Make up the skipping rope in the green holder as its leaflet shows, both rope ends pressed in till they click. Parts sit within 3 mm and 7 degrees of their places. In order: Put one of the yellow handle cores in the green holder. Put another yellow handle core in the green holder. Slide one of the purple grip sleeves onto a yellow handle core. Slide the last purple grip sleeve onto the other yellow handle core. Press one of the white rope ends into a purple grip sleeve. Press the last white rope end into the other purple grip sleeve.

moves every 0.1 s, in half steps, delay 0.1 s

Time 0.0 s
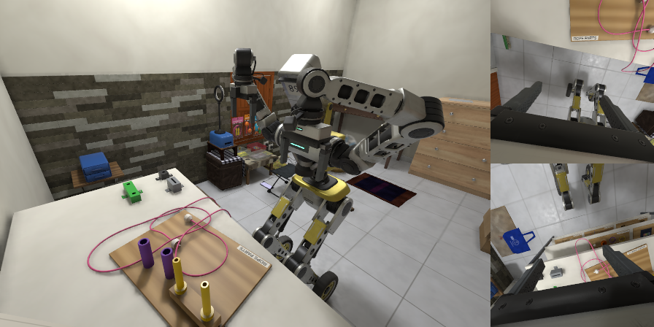C526 R499556463500600500560500420110e498522532 L539568379500600500440500580110e609532383

hold
R500496500 L500496500
R500486500e500486500 L500486500e500486500
R500472500e500470500 L500472500e500470500
R500460500e500460500 L500460500e500460500
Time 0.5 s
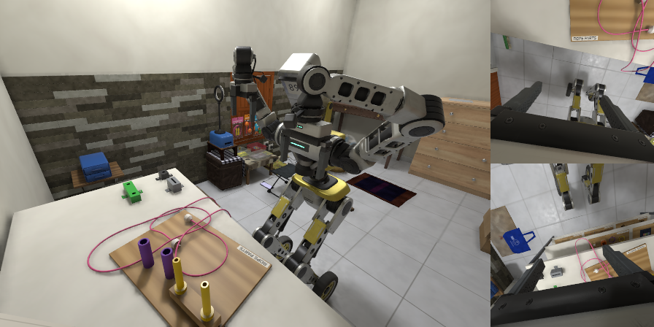C526 R499553463500600500560500420110e498521532 L539565379500600500440500580110e609531383

R500452500e501458497 L500450500e498456501
R500448500e501456497 L500448500e497456503
R500454500e502458499 L500454500e498458501
R500460500e500460500 L500460500e500460500
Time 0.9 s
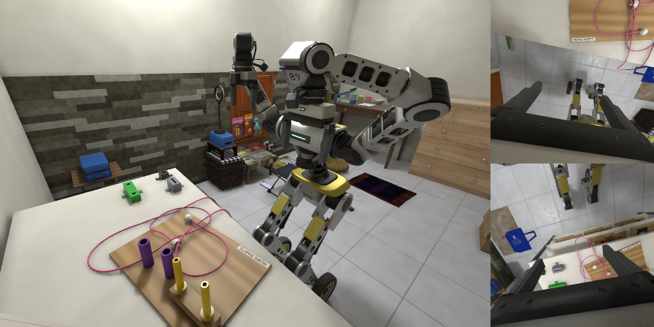C526 R499543463500600500560500420110e498512532 L539555379500600500440500580110e608522383

R500460500e500460500 L500462500e500460500
R500460500e500460500 L500460500e500460500
R500462500e500460500 L500460500e500460500
R500464500e498460501 L500462500e500460500
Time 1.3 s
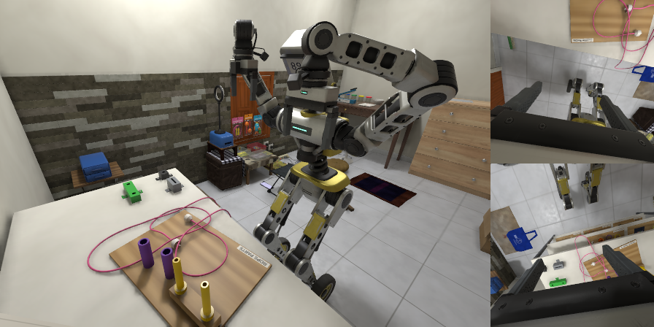C526 R499534463500600500560500420110e498503532 L539546379500600500440500580110e608513383

R500460500e498460501 L500462500e500460500
R500460500e500460500 L500460500e500460500
R500462500e500460500 L500462500e500460500
R500468500e499460503 L500468500e501462497
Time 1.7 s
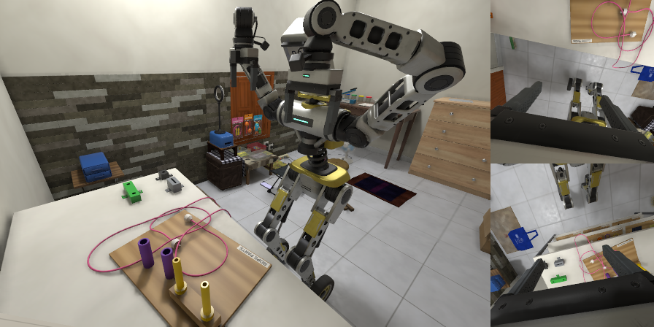C526 R499525463500600500560500420110e498494532 L539537379500600500440500580110e608504383

R500480500e497468503 L500480500e503470497
hold
hold
hold
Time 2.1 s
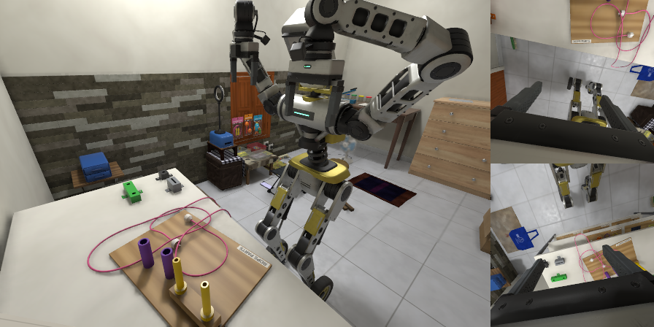C526 R499522463500600500560500420110e498488532 L539534379500600500440500580110e609498383

hold
hold
B500500502
B501500511
B503500525
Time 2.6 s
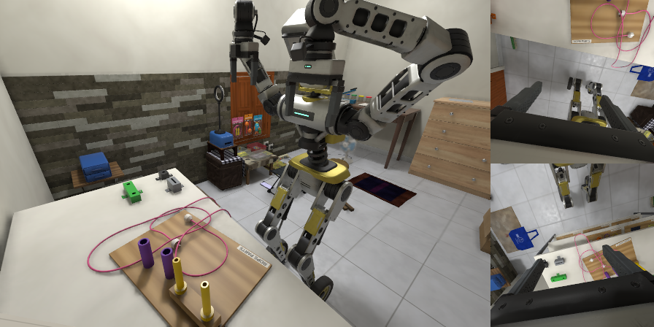C526 R499522463500600500561500421110e498488532 L540534379500600500439500579110e609498383

B505500539
R501500497 L501500497 B506500551
R501500497 B507501561
L504500499 B508501568
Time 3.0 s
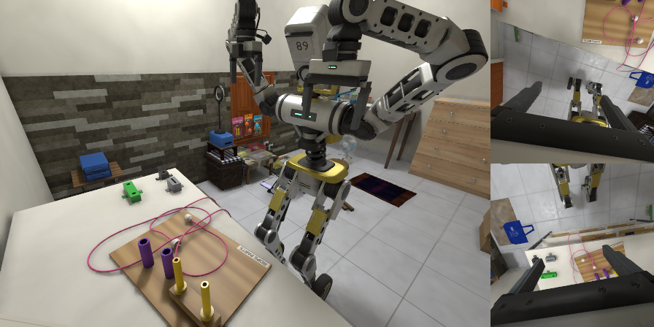C526 R501522453500600500569500427110e492488522 L550534374500600500431500573110e619498385

B509500572
B509500573
B508501571
B507501566
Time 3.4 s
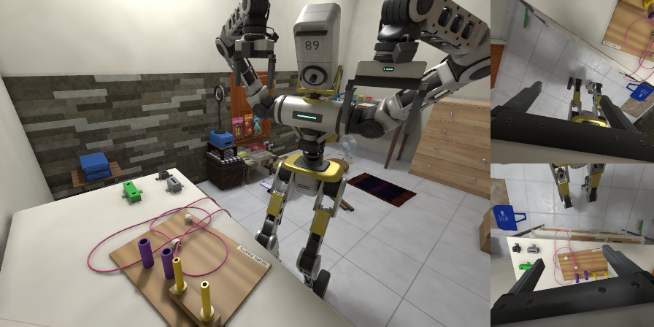C526 R509522432500600500584500446110e484488499 L575534367500600500416500554110e637498393

B506500557
B505500546
L496498501 B504500534
B503500520
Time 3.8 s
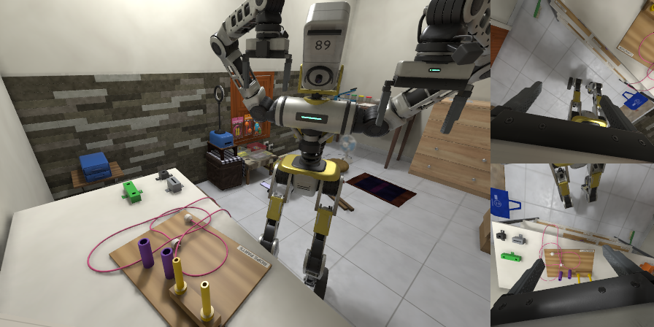C526 R517522419500600500592500460110e481488480 L593534366500600500408500540110e651498402

R498500501 L498500501 B504500506
L496500501 B512500497
B527500493
B542500491
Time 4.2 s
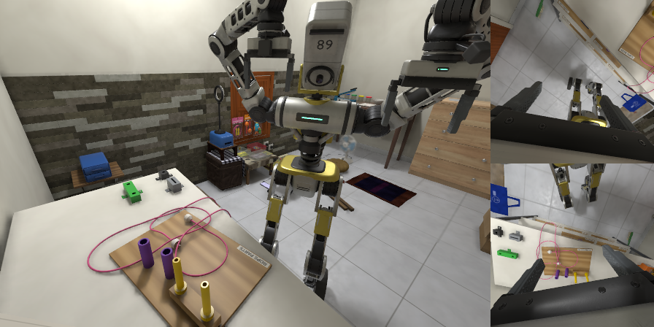C526 R517522416500600500592500462110e480488475 L593533363500600500408500538110e652498402

R497502492 B552500490
B554499489
B550499490
B541500491
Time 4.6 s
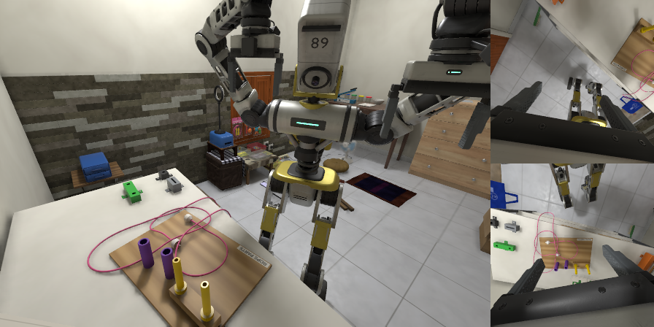C526 R507522399500600500591500459110e472488459 L582534344500600500409500541110e642498381

B527500494
B511500498
hold
hold
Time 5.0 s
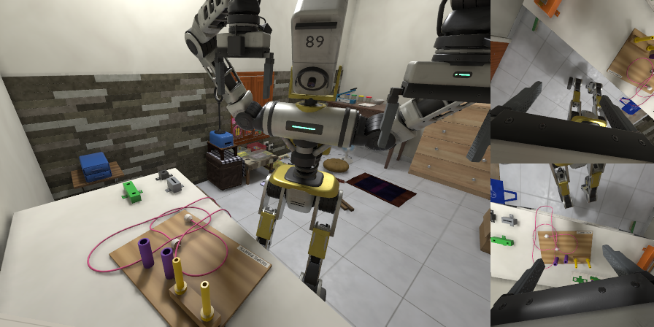C526 R500522388500600500590500457110e467488448 L575534332500600500409500542110e635498368

hold
hold
hold
hold
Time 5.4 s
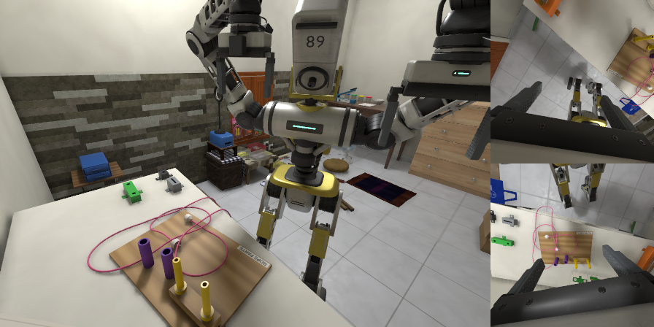C526 R501522389500600500591500458110e467488449 L575534333500600500409500542110e635498369

R496500495500512500500
R494500487501524497496
R489502480501538497500
R485506475501550497493
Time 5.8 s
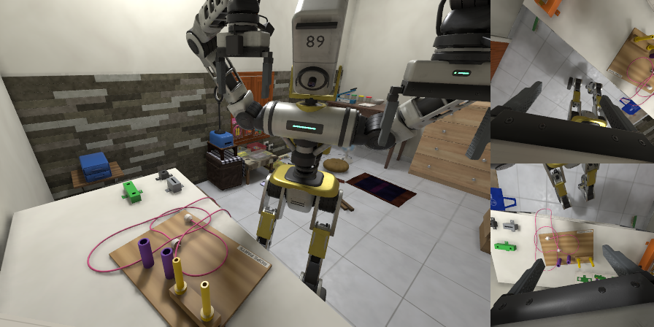C526 R500522387501600501585499447106e467488448 L575534333500600500409500542110e635498369

R483510468501558497500
R479512463501560496497e494510477
R475516458501560496500e493512473
R473520456501560497497
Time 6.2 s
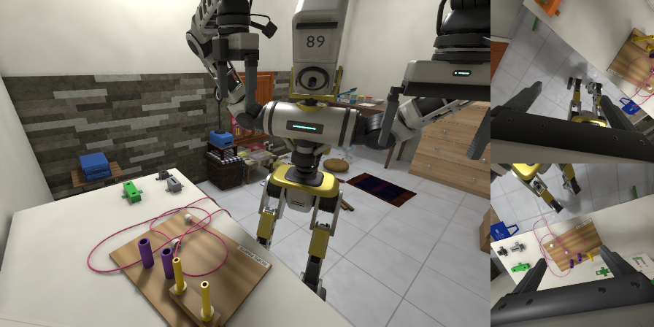C526 R496524380504600501554498416100e468488445 L575534333500600500409500542110e635498369

R474522454501562497500e499508473
R474522454501562497497e494514470
R475522456501560497500
R478520461501560496497
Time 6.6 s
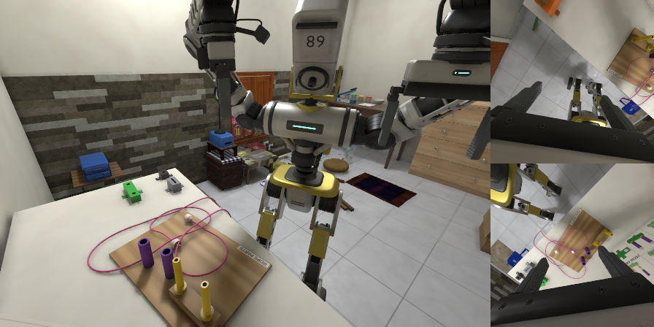C526 R490529370506600500511499401094e467491438 L575534333500600500409500542110e635498369

R479518463499560496500e497512478
R476520460499560498495e496514474
R470526447499560498500
R464532436499560498494e498524456
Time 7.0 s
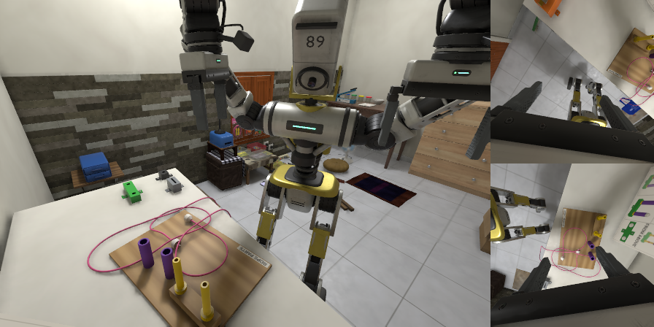C526 R485533361508600497466500406086e467493433 L575534333500600500409500542110e635498369

R457538428497560497500e496532451
R454542427495562497494e496538451
R459550434496562499500e497538454
R466558442496560499494e492538463
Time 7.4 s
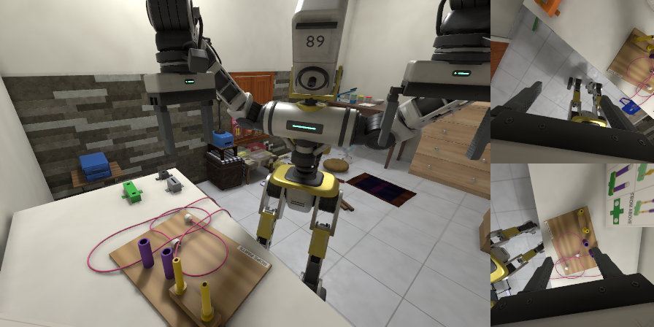C526 R475542346507599491427499432074e467500423 L575534333500600500409500542110e635498368

R473570452496560499500e487536473
R477580463496560499494e481536481
R483590474496560499500e480532490
R487596481496560499494e480530492
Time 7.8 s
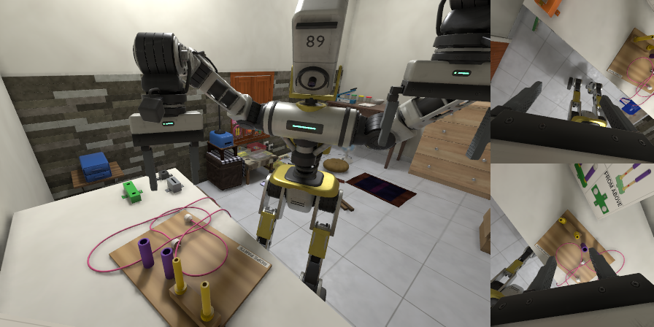C526 R470558336502599487404499471062e465508416 L575534333500600500409500542110e635498369

R489600485496562499500e478536491
R489598487496560499495e481538487
R492594490495554497500e484540484
R493584492497548499500e489540485
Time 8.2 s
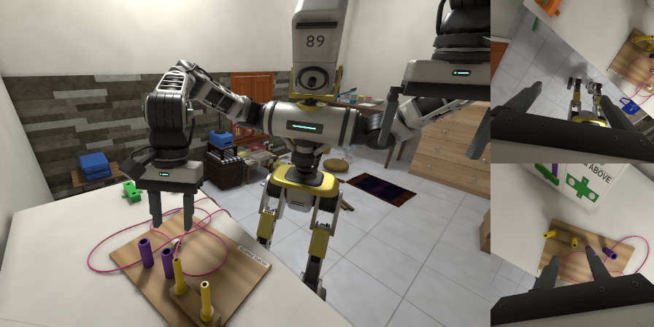C526 R467580333496599484401499515051e460516413 L575534333500600500409500542110e635498369

R496562493497532499500
R499538496498516501500
R500518500
hold
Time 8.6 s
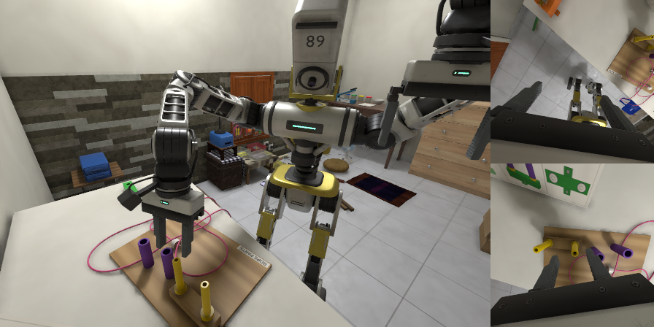C526 R467592332494598484406500535051e459522411 L575534333500600500409500542110e635498368

hold
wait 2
R497520503499500498500
R496542506
R496560506e484536497
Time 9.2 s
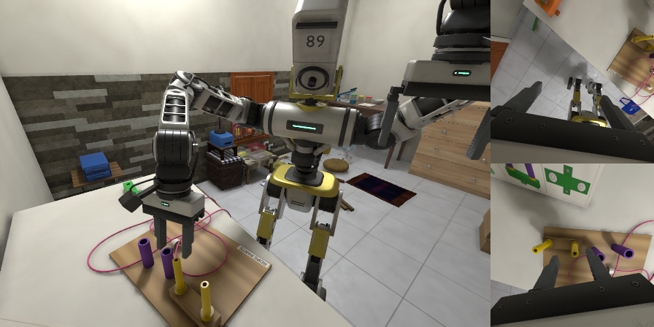C526 R467593332494598484406500535051e458523411 L575534333500600500409500542110e635498368

R498564501e485544494
R500558500e493536492
R500542500e499520492
R500522500
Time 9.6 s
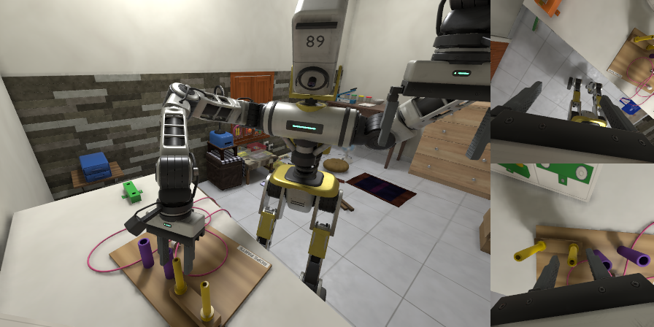C526 R466606333494599484406500535051e456531410 L575534333500600500409500542110e635498368

hold
hold
R500500500500500500460
R500500500500500500460
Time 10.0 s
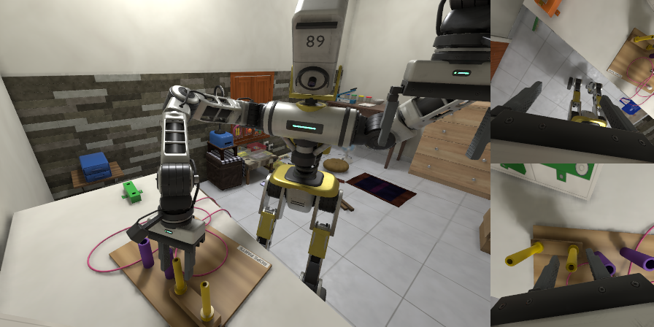C526 R466609333494598484406500535051e456532409 L575534333500600500409500542110e635498368

R500500500500500500460
R500500500500500500484
hold
hold
R500480500
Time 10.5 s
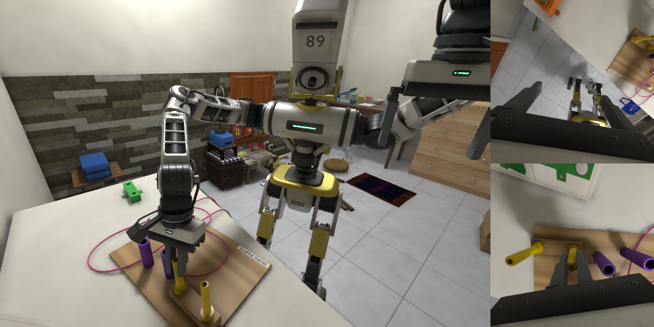C526 R466609333494598484406500535016e456532409 L575534333500600500409500542110e635498368

R499456503
R496430508500502500500
R491414516
R480410528500504500500
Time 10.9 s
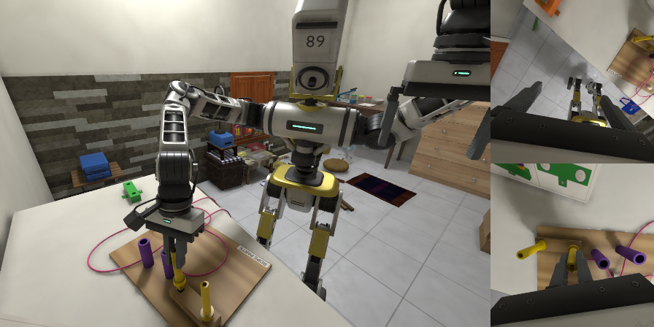C526 R466601334494598483407500535016e456528411 L575534333500600500409500542110e635498368

R468418542
R455440560502504499500
R445464574502504499500
R439484582502504499500
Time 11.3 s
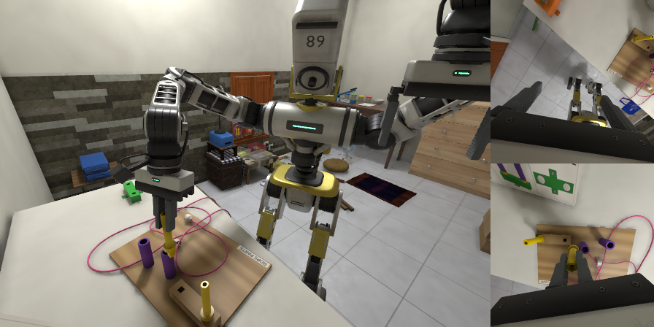C526 R459583343494598483407500538016e450520422 L575534333500600500409500542110e635498368

R438494584500504500500
R438500584500504500500e458520588
R436500585502504499500
R438500584502504499500
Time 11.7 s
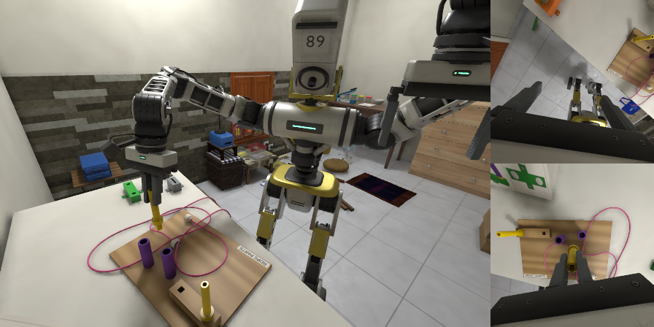C526 R446581361493598483409501541016e441521441 L575534333500600500409500542110e635498368

R438500584502504499500e474540585
R438500584500504500500e478546585
R438500584501504502500
R438500584501504502500
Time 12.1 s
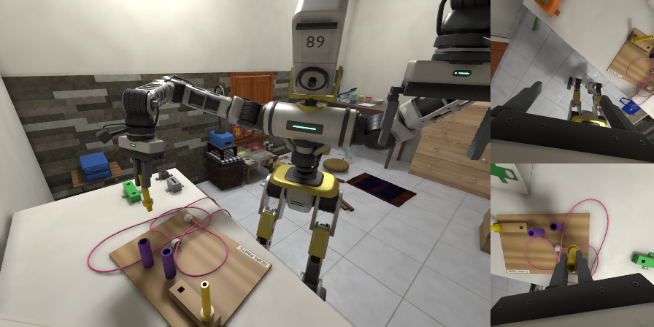C526 R432581379493598484410501543016e435529460 L575534333500600500409500542110e635498369

R438500584502504499500
R437500582502504499500
R437500582502504499500
R438500584500504500500
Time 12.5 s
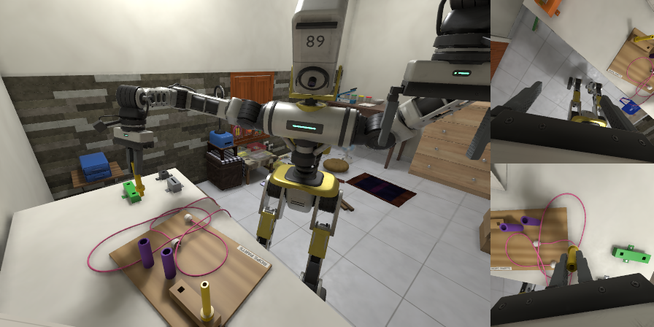C526 R418581398493598484411501546016e434539476 L575534333500600500409500542110e635498368

R438500584501504502500
R438500584501504502500
R437498582502504499500
R438498584502504499500
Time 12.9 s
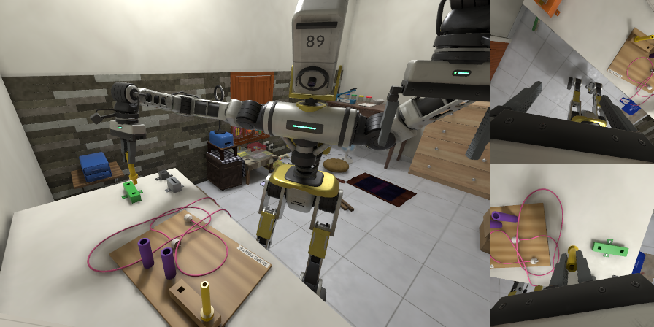C526 R405581416492598484412501548016e437549488 L575534333500600500409500542110e635498368

R438500584501504502500
R438506584501504502500e510528518
R439512582500504500500e509526514
R443532574500504500500e509522514
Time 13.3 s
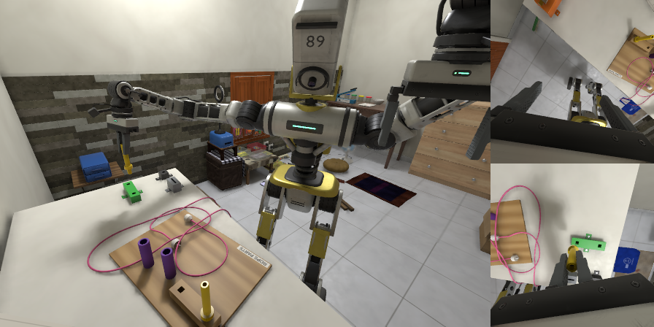C526 R393581432492598484414501551016e439555493 L575534333500600500409500542110e635498368

R450552565503506501500e509520514
R463570548e511524515
R476576529501504502500e511522515
R486562515e508516510
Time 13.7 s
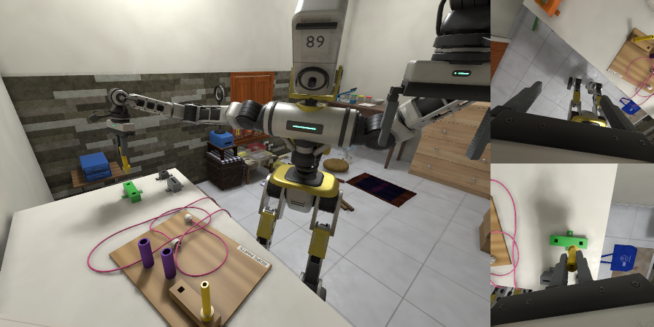C526 R381592449491599485416501554016e442560496 L575534333500600500409500542110e635498369

R494542508500502500500
R498518501
R500506500
hold
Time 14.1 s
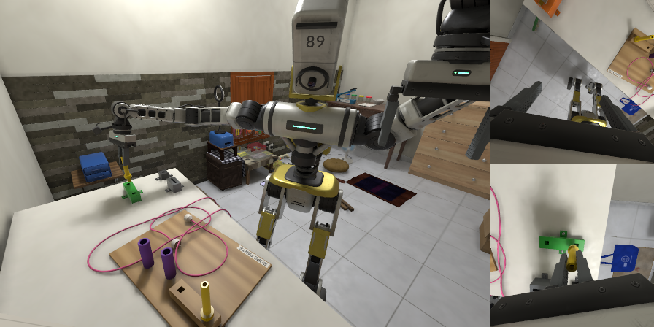C526 R379602451491599485416500555016e443562498 L575534333500600500409500542110e635498369

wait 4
R498500501
R492500503
R491502503501500502500
R491504503
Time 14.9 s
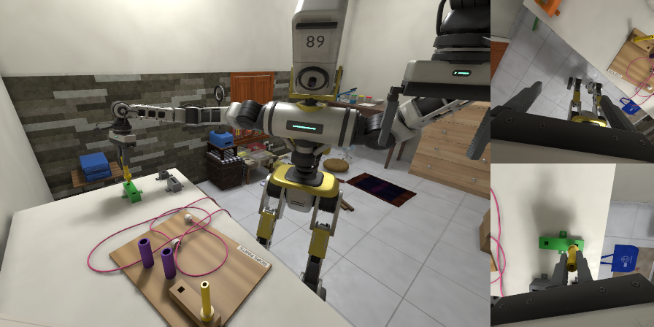C526 R379602451491599485416500555016e443562498 L575534333500600500409500542110e635498369

R494506502
R498508501
R500512500
R500512500
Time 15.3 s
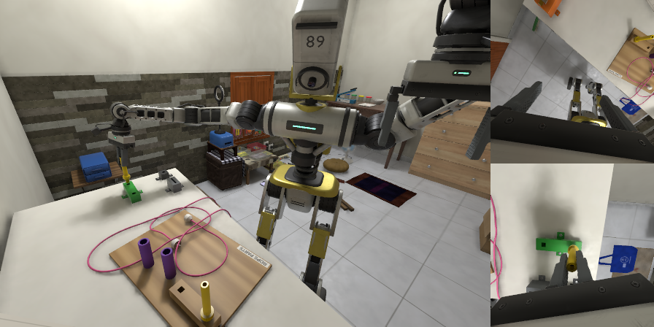C526 R377603452490598486416500555016e442561497 L575534333500600500409500542110e635498369

R500512500
R500510500498500501500
R500510500
R500512500
